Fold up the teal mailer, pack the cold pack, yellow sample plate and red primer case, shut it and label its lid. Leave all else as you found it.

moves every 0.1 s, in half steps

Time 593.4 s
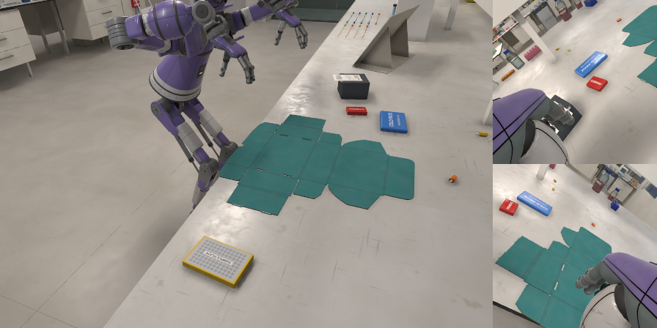C534 R492599531500600500587500451096t515488623i521606624m504606625r487607622e397565547 L546594613500600500413500549096t515512623i521394624m504394625r487393622e550562695

hold
E509499
E531498
E563496
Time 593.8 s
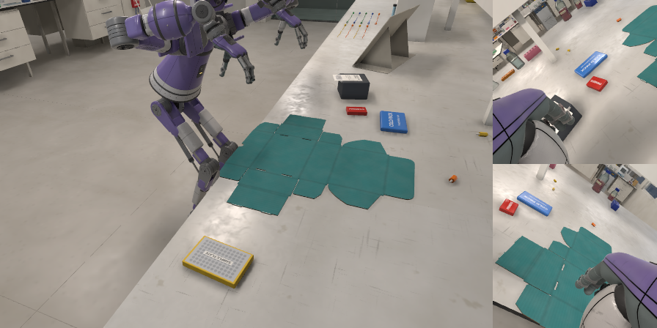C534 R492599531500600500587500451096t515488623i521606624m504606625r487607622e397565547 L546594613500600500413500549096t515512623i521394624m504394625r487393622e550562695

E596494
E624492
E641491
E644491
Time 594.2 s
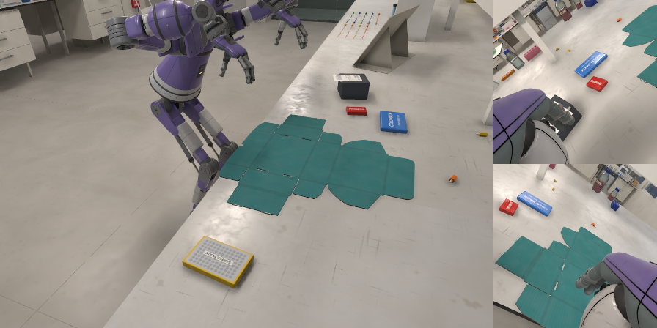C534 R492599531500600500587500451096t515488623i521606624m504606625r487607622e397565547 L546594613500600500413500549096t515512623i521394624m504394625r487393622e550562695

E633491
E611493
E578495
hold
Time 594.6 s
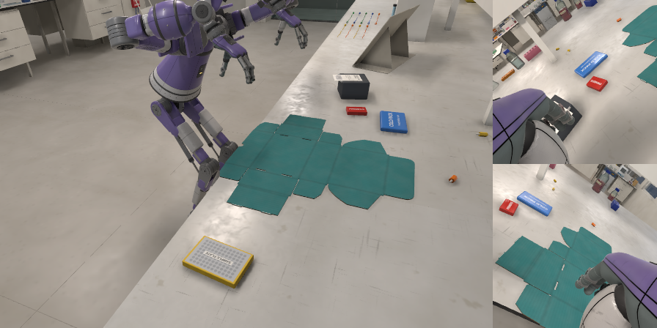C534 R492599531500600500587500451096t515488623i521606624m504606625r487607622e397565547 L546594613500600500413500549096t515512623i521394624m504394625r487393622e550562695

hold
hold
hold
hold
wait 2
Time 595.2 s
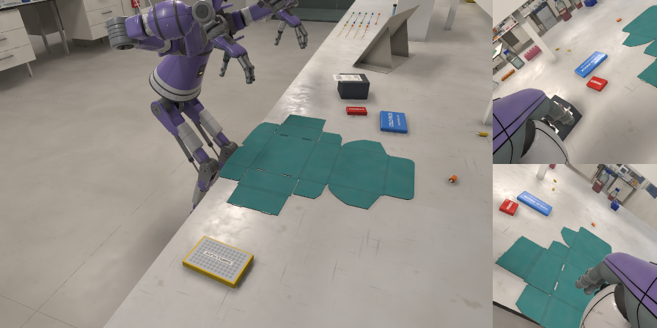C534 R492599531500600500587500451096t515488623i521606624m504606625r487607622e397565547 L546594613500600500413500549096t515512623i521394624m504394625r487393622e550562695

R500496500 L500496500e505510495
R500480500e498484502 L498480500e510524483
R500462500e497468504 L498464500e512530471
R498452500e497456506 L500452500500500498500e508524467
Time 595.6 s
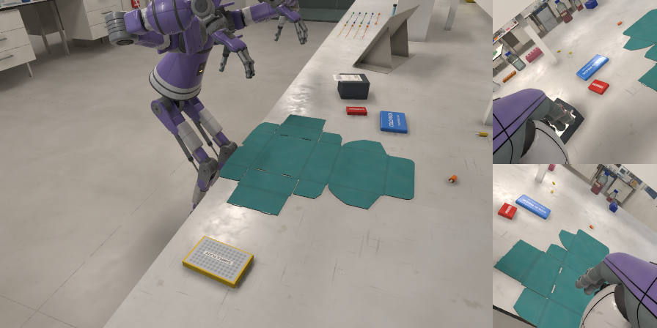C534 R492593531500600500587500450096t515488623i521606624m504606625r487607622e397562547 L545588613500600500413500549096t515512623i521394624m504394625r487393622e552566692

R500456500e497454506 L502456500e504514472
R500466500e497458504 L500466500500500500500e501510476
R500476500e498462502 L500478500e499514478
R502490500e498472500 Le498518482
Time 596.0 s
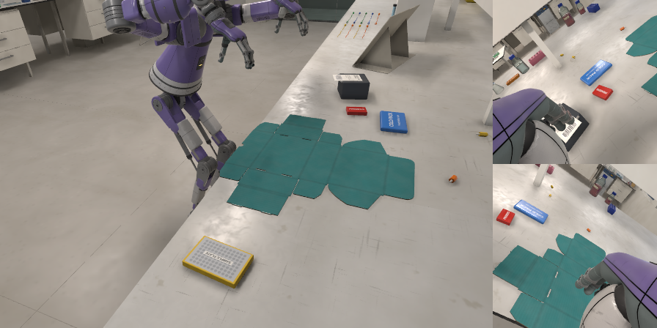C534 R491586531500600500587500450096t515488623i521606624m504606625r487607622e397552548 L545581613500600500413501549096t515512623i521394624m504394625r487393622e552569686

L502502498502500500500
hold
L500500500
hold
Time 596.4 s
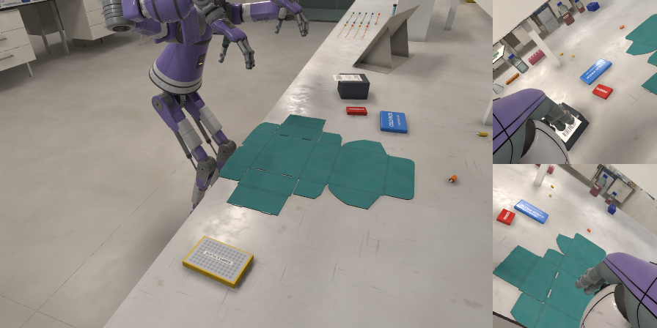C534 R492587531500600500587500451096t515488623i521606624m504606625r487607622e396551548 L546582613500600500413500549096t515512623i521394624m504394625r487393622e552571685

hold
B500499500
B500497500
B501494501
B501491502
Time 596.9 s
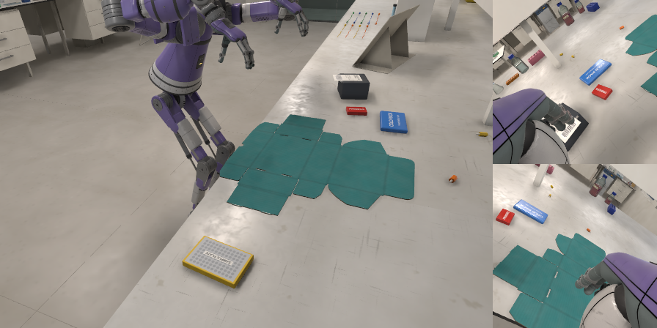C534 R491586530500600500587500451096t515488623i521606624m504606625r487607622e396551547 L545582612500600500413500549096t515512623i521394624m504394625r487393622e551570684

B501488502
B501486502
B502484502
B502481503
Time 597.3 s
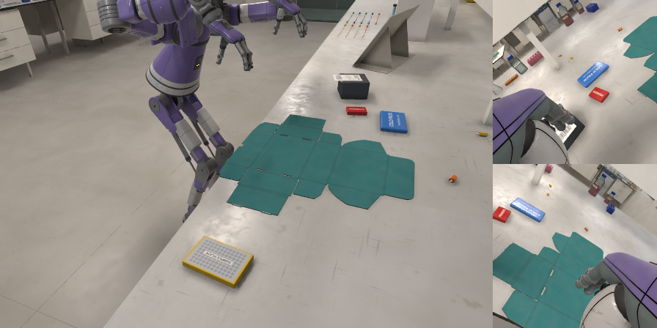C534 R490586525500600500587500451096t515488623i521606624m504606625r487607622e394551541 L543582608500600500413500549096t515512623i521394624m504394625r487393622e549570679

B502479503
B503477503
B503475504
B503473504
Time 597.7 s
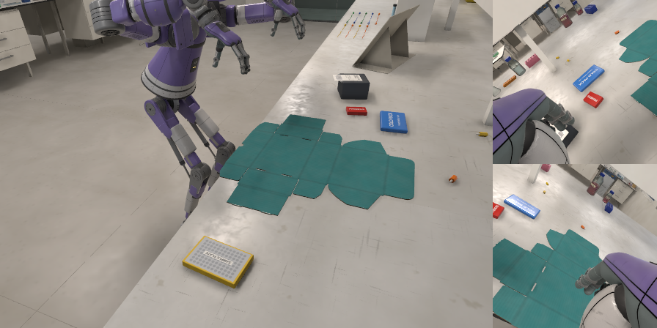C534 R487586516500600500588500452096t515488623i521606624m504606625r487607622e392551532 L540582600500600500412500548096t515512623i521394624m504394625r487393622e545570672

B503471504
B503469505
B503468505
R500500500 B504465505
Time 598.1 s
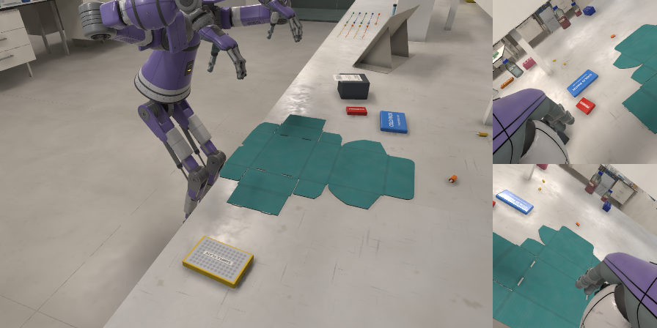C534 R484586505500600500588500453096t515488623i521606624m504606625r487607622e388551519 L536582589500600500412500547096t515512623i521394624m504394625r487393622e539570661

B504464505
B504463506
B504462506
R500500500 B504461506
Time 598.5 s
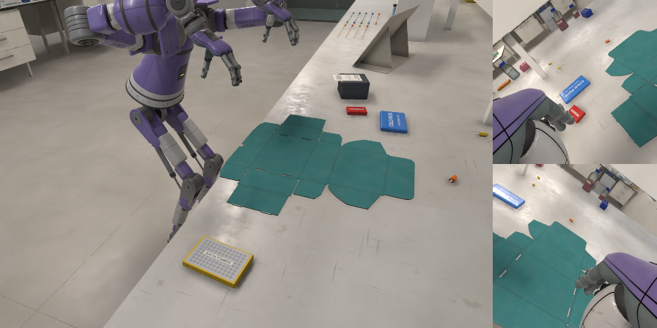C534 R481586491500600500589500455096t515488623i521606624m504606625r487607622e385551504 L531582576500600500411500545096t515512623i521394624m504394625r487393622e533570648

B504460506
B505460506
B505459506
B504460506
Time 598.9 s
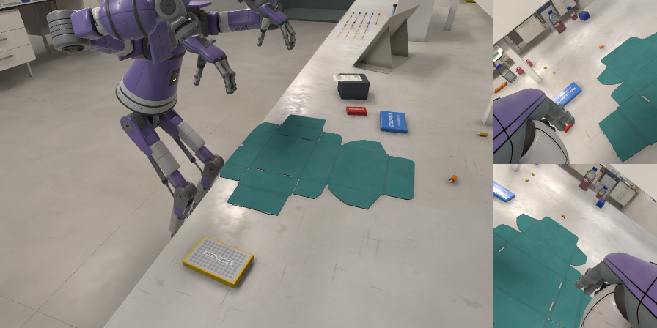C534 R477586476500600500590500456096t515488623i521606624m504606625r487607622e381551487 L525582562500600500410500544096t515512623i521394624m504394625r487393622e527570634

B504460506
B504459506
B504460505
B505459506
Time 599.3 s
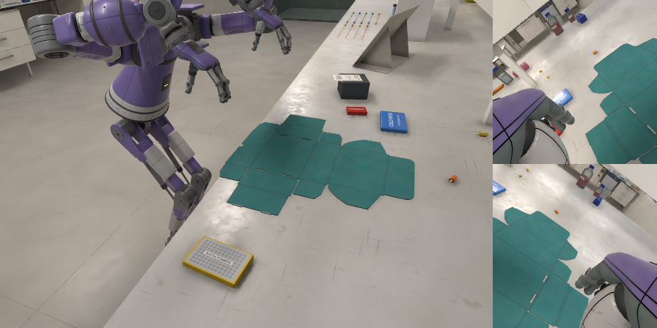C534 R473586461500600500591500458096t515488623i521606624m504606625r487607622e377551470 L520582547500600500409500542096t515512623i521394624m504394625r487393622e520570620

B505461506
B504462506
B504462505
B504463505
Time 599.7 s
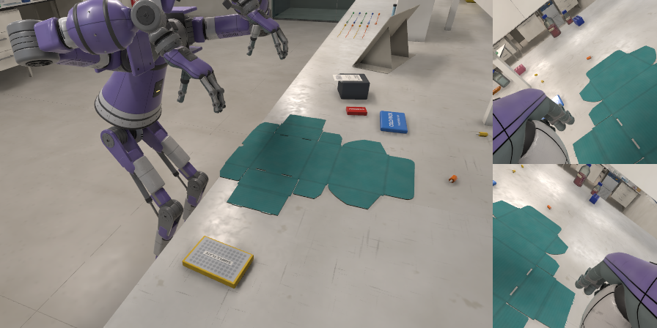C534 R470586446500600500591500459096t515488623i521606624m504606625r487607622e374551454 L516582534500600500409500541096t515512623i521394624m504394625r487393622e515570605

B504465505
B503466505
B503468505
B503470505
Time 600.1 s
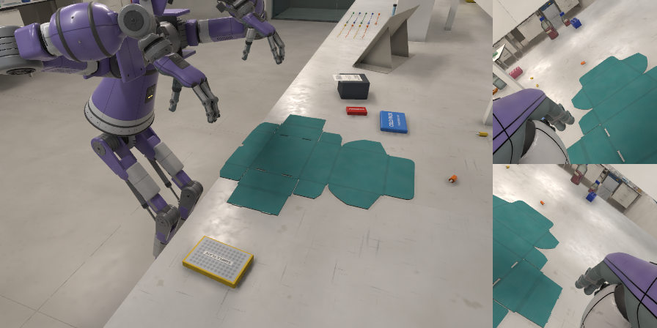C534 R468586433500600500592500461096t515488623i521606624m504606625r487607622e371551439 L512582521500600500408500539096t515512623i521394624m504394625r487393622e510570593

B503471505
B503473504
B503475503
B503478503
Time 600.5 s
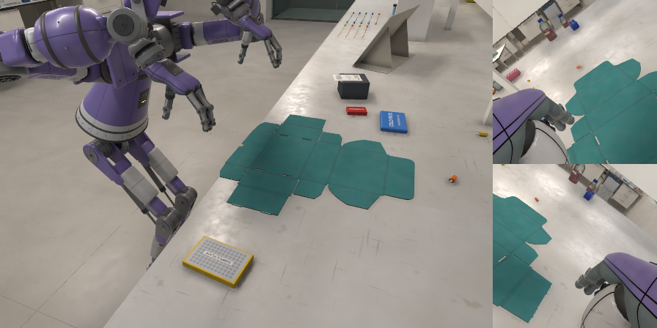C534 R466586422500600500592500462096t515488623i521606624m504606625r487607622e369551428 L509582511500600501408500538096t515512623i521394624m504394625r487393622e506570583

B502480503
B502482503
B502485502
B501487502
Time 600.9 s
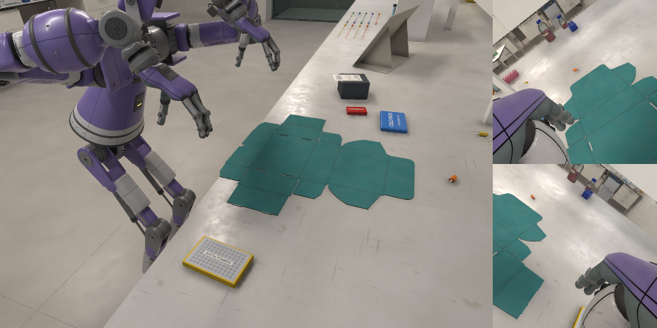C534 R465586415500600500593500463096t515488623i521606624m504606625r487607622e368551420 L507582505500600501407500537096t515512623i521394624m504394625r487393622e504570577

B501490502
B501492501
B501495501
hold
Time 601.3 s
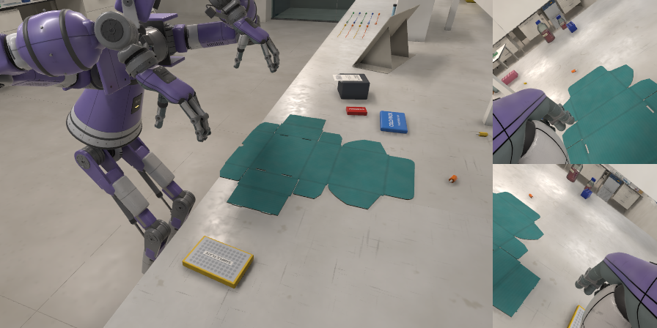C534 R464586412500600501593500463096t515488623i521606624m504606625r487607622e368551417 L506582502500600501407500537096t515512623i521394624m504394625r487393622e502570574

hold
hold
hold
hold
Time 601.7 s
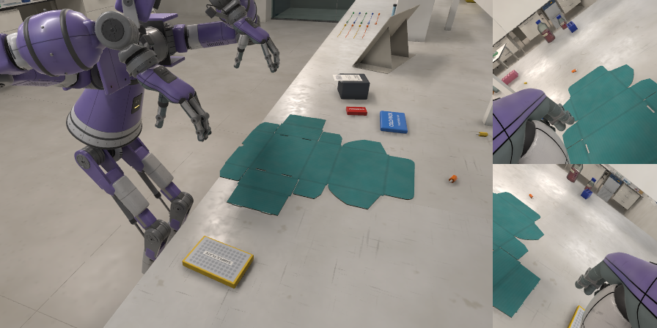C534 R465586413500600500593500463096t515488623i521606624m504606625r487607622e368551417 L506582502500600500407500537096t515512623i521394624m504394625r487393622e502570574

E496500
E476500
E445500
E412500
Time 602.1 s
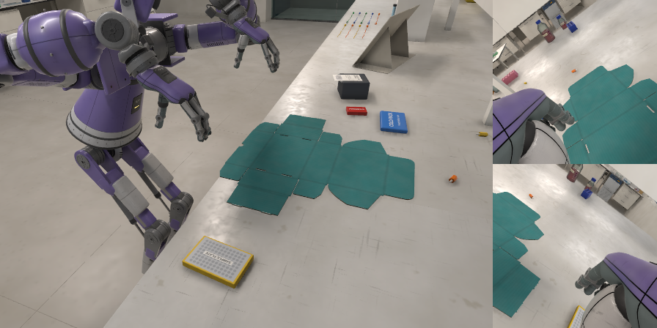C534 R465586413500600500593500463096t515488623i521606624m504606625r487607622e368551417 L506582502500600500407500537096t515512623i521394624m504394625r487393622e502570574

E391500
E388500
E404500
E438500
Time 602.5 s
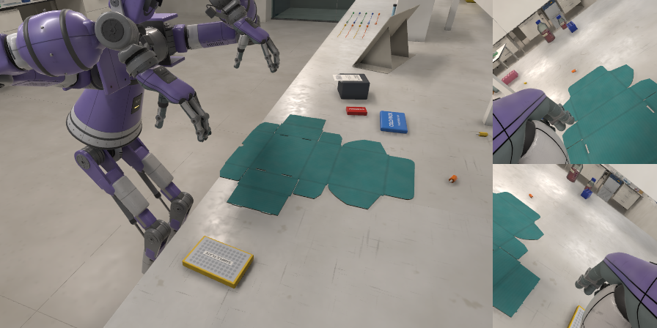C534 R465586412500600500593500463096t515488623i521606624m504606625r487607622e368551416 L506582502500600500407500537096t515512623i521394624m504394625r487393622e502570574

hold
hold
hold
hold
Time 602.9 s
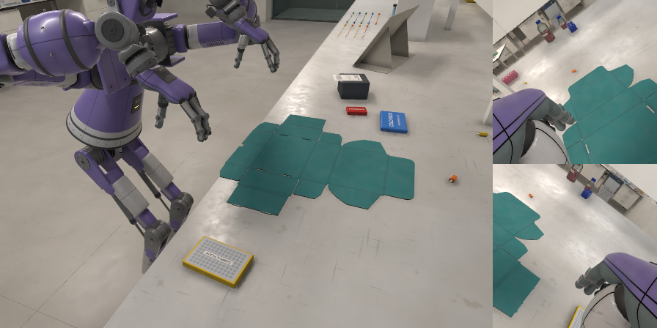C534 R465586412500600500593500463096t515488623i521606624m504606625r487607622e368551416 L506582502500600500407500537096t515512623i521394624m504394625r487393622e502570574

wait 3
Rt515509502i501506498m500502500
Rt545536498i502518491m500514497r499507498
Rt560566481i504527484m500523494r498516493
Rt543587461i505531477m500535485r496531482
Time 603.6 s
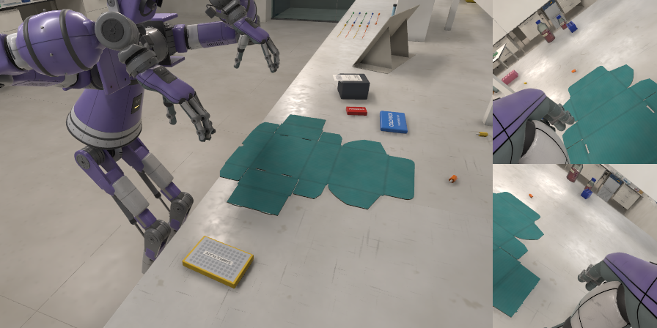C534 R465586412500600500593500463087t558518622i523621617m504619623r487614620e368551416 L506582502500600500407500537096t515512623i521394624m504394625r487393622e502570574

Rt503584453i503520483m501530483r496525484
Rt480556467i502511489r497521484
Rm500511490r498510490
Rt488508497
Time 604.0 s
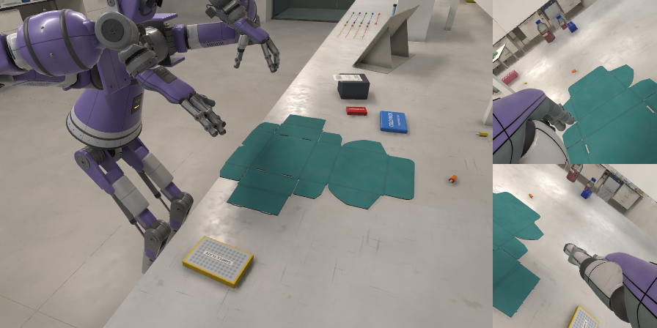C534 R465586412500600500593500463028t561601576i526639602m505649606r483643600e368551417 L506582502500600500407500537096t515512623i521394624m504394625r487393622e502570574

Rt494503499i500503496m500504496
Ri500503496r500501499 L502502499498502501500
L509506494498508505500
L517514489495518509500
